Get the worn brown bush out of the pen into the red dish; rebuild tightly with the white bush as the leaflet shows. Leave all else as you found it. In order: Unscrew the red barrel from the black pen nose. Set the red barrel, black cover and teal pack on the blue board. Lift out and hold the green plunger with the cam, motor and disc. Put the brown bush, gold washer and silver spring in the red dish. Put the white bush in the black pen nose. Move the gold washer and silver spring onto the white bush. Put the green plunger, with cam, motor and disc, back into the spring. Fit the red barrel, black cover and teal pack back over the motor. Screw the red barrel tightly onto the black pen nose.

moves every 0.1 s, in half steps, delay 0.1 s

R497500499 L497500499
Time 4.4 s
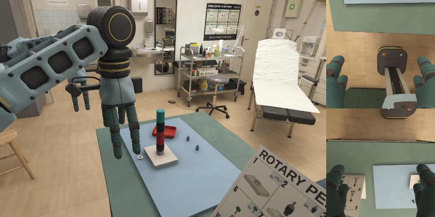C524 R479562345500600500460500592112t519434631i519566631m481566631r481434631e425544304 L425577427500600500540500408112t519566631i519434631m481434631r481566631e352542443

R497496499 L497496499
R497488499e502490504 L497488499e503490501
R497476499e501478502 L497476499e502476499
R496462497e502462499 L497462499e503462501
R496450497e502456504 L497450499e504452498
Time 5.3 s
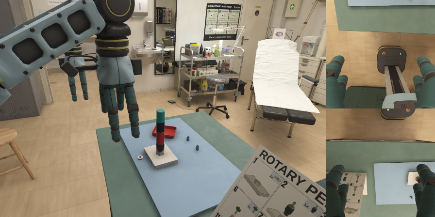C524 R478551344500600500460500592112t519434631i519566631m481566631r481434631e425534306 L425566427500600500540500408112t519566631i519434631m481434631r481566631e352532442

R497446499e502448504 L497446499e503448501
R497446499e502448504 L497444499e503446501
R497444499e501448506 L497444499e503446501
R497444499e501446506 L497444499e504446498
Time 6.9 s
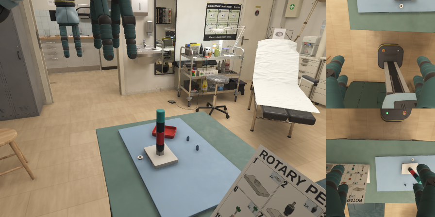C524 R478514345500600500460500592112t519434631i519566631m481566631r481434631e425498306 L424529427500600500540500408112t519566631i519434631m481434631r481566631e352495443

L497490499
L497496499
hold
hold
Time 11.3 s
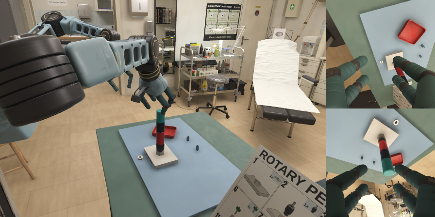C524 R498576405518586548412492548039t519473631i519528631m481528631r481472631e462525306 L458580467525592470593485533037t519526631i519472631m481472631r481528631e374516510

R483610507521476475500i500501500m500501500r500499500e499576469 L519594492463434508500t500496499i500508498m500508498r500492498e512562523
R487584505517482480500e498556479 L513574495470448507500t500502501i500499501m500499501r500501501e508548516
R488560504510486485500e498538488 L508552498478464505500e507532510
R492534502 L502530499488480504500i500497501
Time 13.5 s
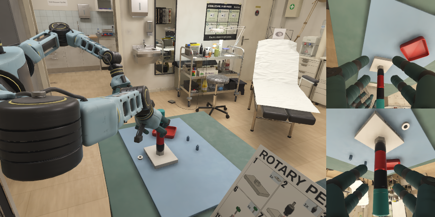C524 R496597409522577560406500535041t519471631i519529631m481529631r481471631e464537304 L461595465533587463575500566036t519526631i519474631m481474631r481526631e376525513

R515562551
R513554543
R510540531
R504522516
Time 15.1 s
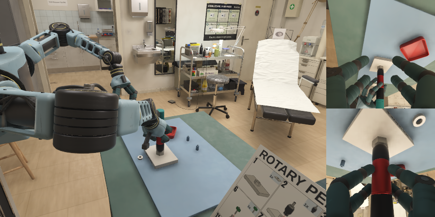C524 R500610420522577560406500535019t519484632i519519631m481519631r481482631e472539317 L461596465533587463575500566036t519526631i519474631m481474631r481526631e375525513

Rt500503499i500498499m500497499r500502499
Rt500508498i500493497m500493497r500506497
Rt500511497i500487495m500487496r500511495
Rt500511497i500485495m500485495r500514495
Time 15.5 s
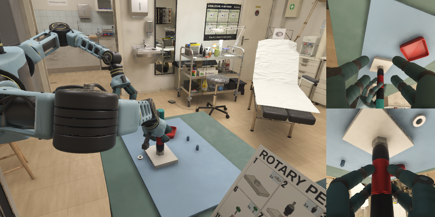C524 R500610420522577560406500535018t519484631i519518631m481518631r481484631e472539317 L461596465533587463575500566036t519526631i519474631m481474631r481526631e375525513

hold
R498498501502492499500r500512496
R500498500502484499500
R502500499500472500500
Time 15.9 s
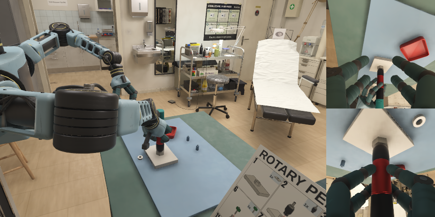C524 R500610420522577560406500534015t519486631i519517631m481517631r481485631e472539317 L461596465533587463575500566036t519526631i519474631m481474631r481526631e375525513

R502500499500464500500
R502500499500456500500
R502500499502454499500
R503498501502452499500
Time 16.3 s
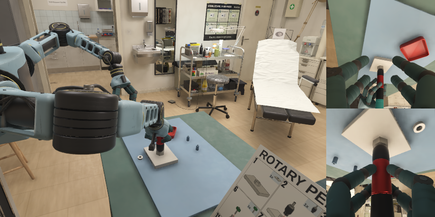C524 R500610419510577563401500516014t519487631i519517631m481516631r481485631e472540317 L461596465533587463575500566036t519526631i519474631m481474631r481526631e375525513

R503500501502454499500
R501500502502452499500
R501500502504452498500
R501500502504452498500
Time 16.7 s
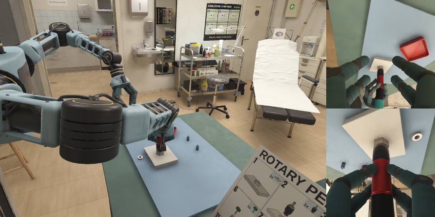C524 R501610419493578563401500489013t520488630i519517631m481516631r481486631e473545319 L461596465533587463575500566036t519526631i519474631m481474631r481526631e375525513

R501500502502454499500
R499500503502454499500
R499500503502454499500
R499500503503452501500
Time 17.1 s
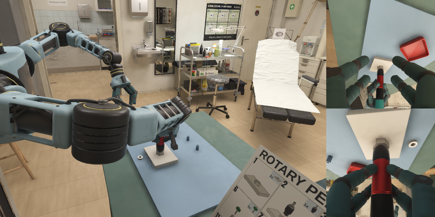C524 R501610420476577559407500462013t520488631i519517631m481516631r481486631e475548324 L461596465533587463575500566036t519526631i519474631m481474631r481526631e375525513

R499500503503452501500
R499500503501454502500
R497500504500456500500
R497500504500462500500
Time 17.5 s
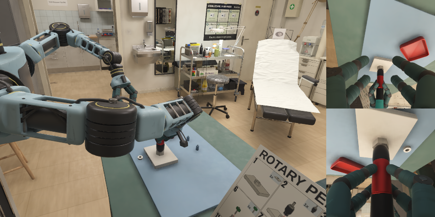C524 R501610420460577550421500438013t520488631i519517631m481516631r481486631e477551332 L461596465533587463575500566036t519526631i519474631m481474631r481526631e375525513

R496500502502470499500t499505497i501490496m501490496r501507497
Rt500502499i500497499m500497499r500502499
R494500501501492502500t500499500i500501500m500501500r500499500
Rt500497501i500503500m500503500r500497500
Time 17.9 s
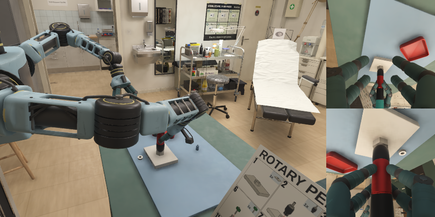C524 R501610420452577542434500425014t520487630i519517631m481516631r481486631e478552340 L461596465533587463575500566036t519526631i519474631m481474631r481526631e375525513

R496500500t500495501i500505500m500505500r500495500
R497500499500500500500t499490501i500508500m500507500r500492500
Rt499490500r500492500
Rt499493500i500501500m500502500r500496500
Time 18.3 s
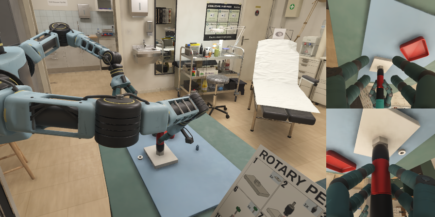C524 R501610420451576542435500424027t520480631i519523631m481522631r481479631e478552340 L461596465533587463575500566036t519526631i519474631m481474631r481526631e375525513

R499494498i500500499m500501500r500498500
R499480498498500496500t499500500i500499500
R497460499497500495500
R497444499494500492500t500501500
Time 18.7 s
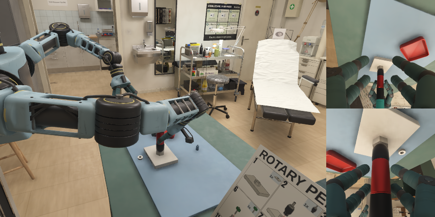C524 R501609420452577541435500424032t519475631i519524631m481524631r481476631e478551340 L461596465533587463575500566036t519526631i519474631m481474631r481526631e375525513

R496438500490500489500
R496452500483500480500
R494470501476500472500
R495484503472500467500
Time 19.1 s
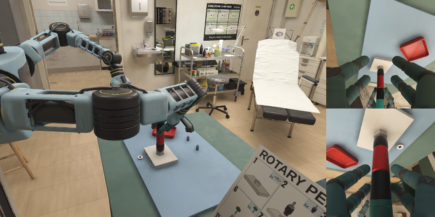C524 R501600420458583536435500424032t519476631i519524631m481524631r481476631e478544339 L461596465533587463575500566036t519526631i519474631m481474631r481526631e375525513

R493490504471500466500
R493492504470500464500e497452529
R493494504470500464500
R492494502467500463500
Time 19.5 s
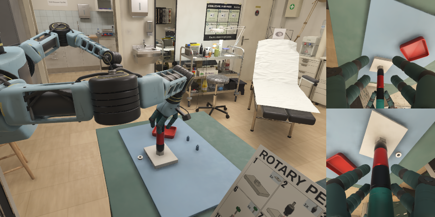C524 R501599420474594523435500424032t519476631i519524631m481524631r481476631e478538341 L461596465533587463575500566036t519526631i519474631m481474631r481526631e375525513

R493492504470500464500
R493494504473500469500
R495494503481500476500
R496496500488500486500
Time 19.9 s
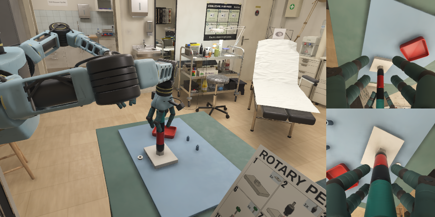C524 R500598421494600506435500424032t519476631i519524631m481524631r481476631e477531347 L461596465533587463575500566036t519526631i519474631m481474631r481526631e375525513

hold
hold
hold
hold
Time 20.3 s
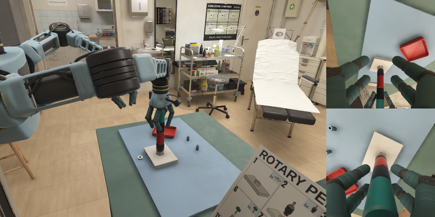C524 R500598421500600500435500424032t519476631i519524631m481524631r481476631e476529349 L461596465533587463575500566036t519526631i519474631m481474631r481526631e375525513

R498500496
R500500496500506500500
R500500496500540500500
R499500498500580500500
R497498499500610500500
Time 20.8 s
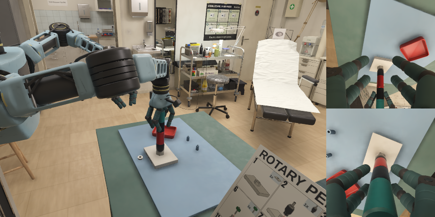C524 R500598420500600500427500432032t519476631i519524631m481524631r481476631e476529348 L461596465533587463575500566036t519526631i519474631m481474631r481526631e375525513

R497498499500614500500
R499498498500584500500
hold
hold
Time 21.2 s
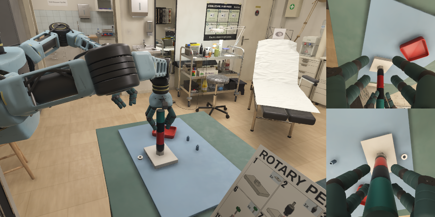C524 R500598421500600500401500485032t519476631i519524631m481524631r481476631e476528349 L461596465533587463575500566036t519526631i519474631m481474631r481526631e375525513

Rt500505500i500495500m500494500r500505500
hold
Rt500505500i500495500m500494500
Rt500505500i500495500m500494500r500505500
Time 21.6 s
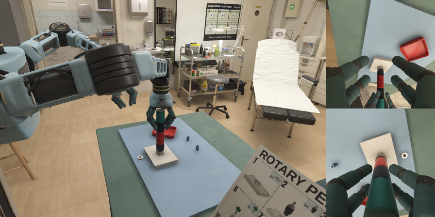C524 R501598421500600500401500487024t519480631i519520631m481520632r481480631e476528349 L461596465533587463575500566036t519526631i519474631m481474631r481526631e375525513

Rt500505500i500495500m500494500r500505500
Rt500505500i500495500m500494500r500505500
Rt500505500i500495500m500494500r500505500
Rt500505500i500495500m500494499r500505500
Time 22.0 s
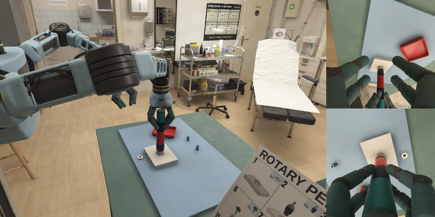C524 R501598421500600500401500487013t519486631i519515631m481514632r481485631e476528349 L461596465533587463575500566036t519526631i519474631m481474631r481526631e375525513

Rt500501500i500495500m500499499r500505500
Rt500502499i500497499m500495498r500503499
R496500497500494500500t500503498i500495498m500493497r500504498
R496500497500458500500t500505499m500492498r500505498e501502502
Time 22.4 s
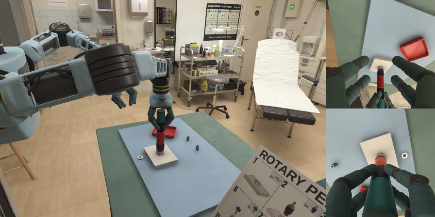C524 R501598421500600500401500486009t519488631i519513632m481512631r481487631e476528349 L461596465533587463575500566036t519526631i519474631m481474631r481526631e375525513

R498498496500416500500t500504499i500495498
R499498498500384500500
R499498498500372500500m500495498
R499498498500368500500
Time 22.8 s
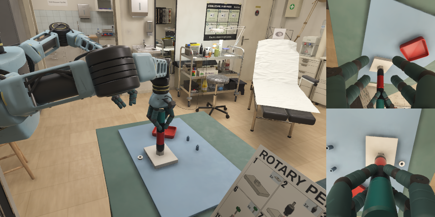C524 R500598420500600500418500443007t519489631i519512631m481510631r481488631e476529349 L461596465533587463575500566036t519526631i519474631m481474631r481526631e375525513

R497498499500368500500e503512501
R499498498500368500500
R497498499502368499500
R497498499502368499500
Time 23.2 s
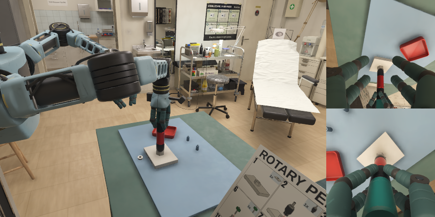C524 R500598421500600500481499402007t519489631i519512631m481510631r481488631e477531348 L461596465533587463575500566036t519526631i519474631m481474631r481526631e375525513

R496498497502368499500
R498498496500368500500e501506502
R499498498500368500500
R499498498500368500500
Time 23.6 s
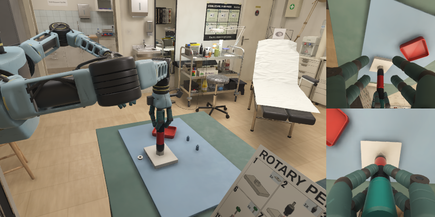C524 R500598420500600500555500416007t519489631i519512631m481510631r481488631e477533348 L461596465533587463575500566036t519526631i519474631m481474631r481526631e375525513

R497498499500366500500
R499498498500366500500
R499498498500368500500
R499498498502368499500
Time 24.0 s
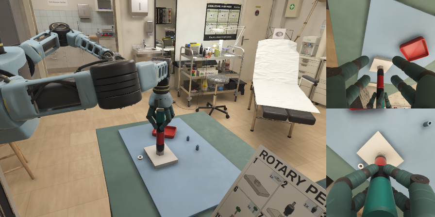C524 R501598421500600500599500489007t519489631i519512631m481510631r481488631e478535348 L461596465533587463575500566036t519526631i519474631m481474631r481526631e375525513

R496498497502368499500e501502502
R496498497500368500500
R496498497500374500500t499502499i500496499m500497499r500504499
R497498499500410500500t500501500i500499500m500499500r500501500
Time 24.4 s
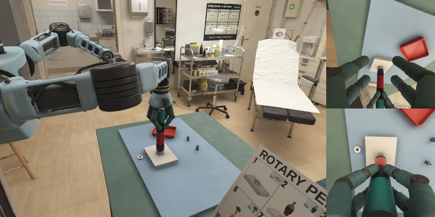C524 R500598420500600500585500553007t519489631i519512631m481510631r481488631e478535347 L461596465533587463575500566036t519526631i519474631m481474631r481526631e375525513

Rt500499500i500501500m500501500r500499500
R499498498500484500500t500497500i500503500m500503500r500497500
Rt500494500i500505500m500505500r500495500
Rt499491500i500508500m500510500r500491500
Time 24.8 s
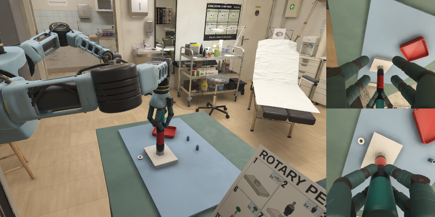C524 R500598421500600500565500576012t520486631i519515631m481513632r481485631e478536347 L461596465533587463575500566036t519526631i519474631m481474631r481526631e375525513

Ri500508499m500510499r500495500
Rt499497500i500503500m500505500
R496500497500508500500
R496500497500546500500m500499500
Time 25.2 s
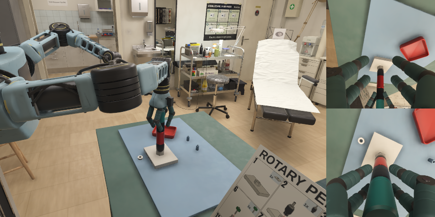C524 R501598421500600500565500576025t519480631i519521631m481521631r481480631e478536347 L461596465533587463575500566036t519526631i519474631m481474631r481526631e375525513

R499498498500590500500i500499500
R499498498500624500500
R499498498500636500500
R497500499500640500500e497488504
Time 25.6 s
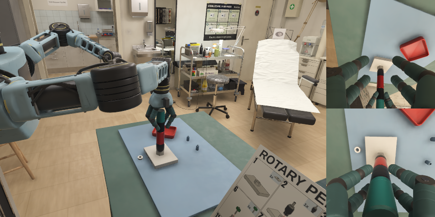C524 R501598421500600500594500535024t518480631i519520631m481520631r481480631e478536347 L461596465533587463575500566036t519526631i519474631m481474631r481526631e375525513

R497498499500640500500
R497498499500642500500
R498498496500642500500
R499498498500642500500
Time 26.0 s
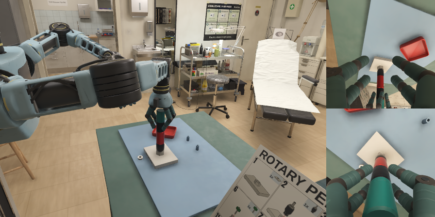C524 R500598421500600500589500455023t518480631i519520631m481520631r481480631e477534348 L461596465533587463575500566036t519526631i519474631m481474631r481526631e375525513

R499498498500640500500
R499500498500640500500e497486506
R497500499500640500500
R497498499500642500500
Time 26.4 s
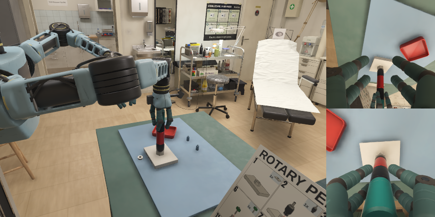C524 R501598421500600500517500402023t518480631i519520631m481520631r481480631e477532348 L461596465533587463575500566036t519526631i519474631m481474631r481526631e375525513

R497498499500642500500
R498498496500642500500
R498498496500640500500
R499498498500640500500e496484509
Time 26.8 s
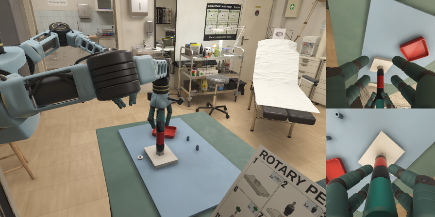C524 R500597421500600500439500421023t518480631i519520631m481520631r481480631e476530348 L461596465533587463575500566036t519526631i519474631m481474631r481526631e375525513

R497500499500640500500
R497500499500642500500
R497498499500642500500
R499498498501642502500
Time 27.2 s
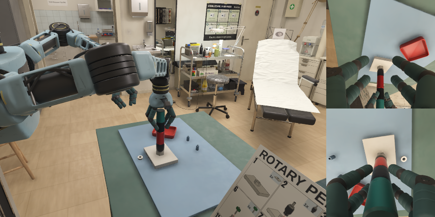C524 R500598421500600500402500481023t518480631i519520631m481520631r481480631e476528349 L461596465533587463575500566036t519526631i519474631m481474631r481526631e375525513

R499498498501642502500
R499498498501640502500e493482513
R498500496500634500500
R497498499500594500500
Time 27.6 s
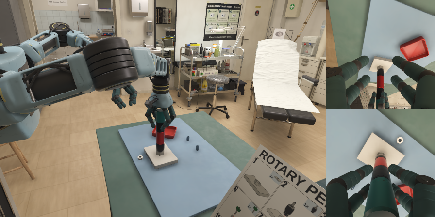C524 R501598421500600500419500559023t518480631i519520631m481520631r481480631e475525350 L461596465533587463575500566036t519526631i519474631m481474631r481526631e375525513

R496498497500552500500
hold
hold
R499500498
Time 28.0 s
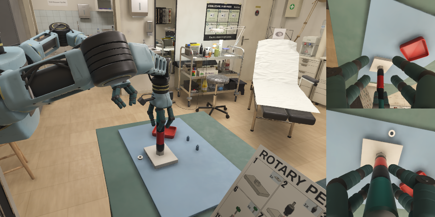C524 R500597420500600500442500582023t518480631i519520631m481520631r481480631e474523350 L461596465533587463575500566036t519526631i519474631m481474631r481526631e375525513

hold
Rt500505500i500495500m500495500r500506500
hold
Rt500505500i500495500m500495500
Rt500505500i500495500m500495500r500506500
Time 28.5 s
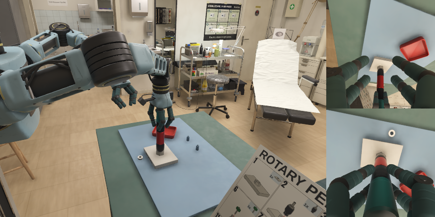C524 R500598421500600500442500582016t518484631i519516631m481516631r481485631e474523351 L461596465533587463575500566036t519526631i519474631m481474631r481526631e375525513

Rt500505500i500495500m500495500r500506500
Rt500505500i500495500m500495500r500506500
Rt500502499i500496498m500496498r500504498
Rt500503498i500494497m500494497r500505497
R499500498500474500500
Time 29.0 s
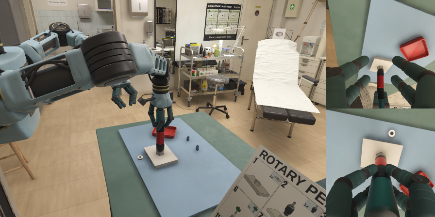C524 R500597421500600500442500582010t519488632i519514632m481514632r481488632e474523351 L461596465533587463575500566036t519526631i519474631m481474631r481526631e375525513

R497498499500432500500i500495498m500496498
R496498497500392500500
R498498496500370500500
R498498496500362500500
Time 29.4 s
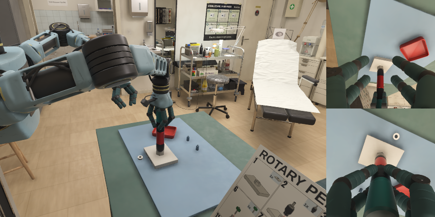C524 R500598421500600500420500560009t519488631i519513631m481512631r481488631e475525350 L461596465533587463575500566036t519526631i519474631m481474631r481526631e375525513

R499498498500360500500
R497498499500360500500e504516500
R497498499501360497500
R496498497501360497500
